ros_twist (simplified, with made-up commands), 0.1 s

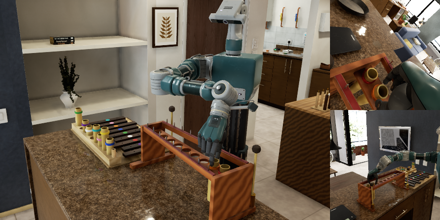R 621 131 184, 2 0 -100, 100 1 2, 23, tips 15 21 124, 15 74 125, 6 43 74, -10 40 65, -22 39 58. Base. Camera 1519 431 663, -83 -45 -32, -48 88 1

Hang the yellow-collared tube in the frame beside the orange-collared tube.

twist: {linear: {x: -0.006, y: -0.020, z: 0.190}, angular: {x: 0.00, y: 0.00, z: 0.00}}
gripper: {position: 0.023}
thumb: {thumb_x: 0.000, thumb_y: 0.000, thumb_z: 0.000}
index: {index_x: 0.000, index_y: 0.000, index_z: 0.000}
middle: {middle_x: 0.000, middle_y: 0.000, middle_z: 0.000}
ring: {ring_x: 0.000, ring_y: 0.000, ring_z: 0.000}
little: {little_x: 0.008, little_y: -0.001, little_z: 0.011}
cmd_vel: {linear: {x: 0.000, y: 0.000}, angular: {z: 0.00}}
